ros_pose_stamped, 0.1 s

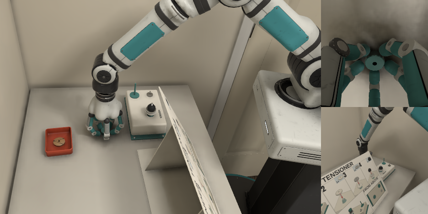R 643 64 795, 0 0 -100, -81 59 0, 33, tips 0 -25 146, 24 -8 146, 15 20 147, -14 20 146, -24 -8 146. Base. Camera 485 765 1550, -1 -75 -66, -99 -9 12
pose: {position: {x: 0.6429, y: 0.0641, z: 0.7947}, orientation: {x: 0.455, y: -0.891, z: 0.000, w: 0.000}}
gripper: {position: 0.0332}
thumb: {thumb_x: 0.0000, thumb_y: -0.0248, thumb_z: 0.1463}
index: {index_x: 0.0239, index_y: -0.0078, index_z: 0.1463}
middle: {middle_x: 0.0146, middle_y: 0.0198, middle_z: 0.1465}
ring: {ring_x: -0.0144, ring_y: 0.0197, ring_z: 0.1465}
little: {little_x: -0.0242, little_y: -0.0075, little_z: 0.1464}
base: {forward: 0.0000, left: 0.0000, turn_left: 0.000}

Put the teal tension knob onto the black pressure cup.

pose: {position: {x: 0.6429, y: 0.0640, z: 0.7946}, orientation: {x: 0.455, y: -0.891, z: 0.001, w: 0.000}}
gripper: {position: 0.0248}
thumb: {thumb_x: 0.0000, thumb_y: -0.0208, thumb_z: 0.1463}
index: {index_x: 0.0199, index_y: -0.0068, index_z: 0.1463}
middle: {middle_x: 0.0116, middle_y: 0.0158, middle_z: 0.1465}
ring: {ring_x: -0.0114, ring_y: 0.0157, ring_z: 0.1465}
little: {little_x: -0.0202, little_y: -0.0065, little_z: 0.1464}
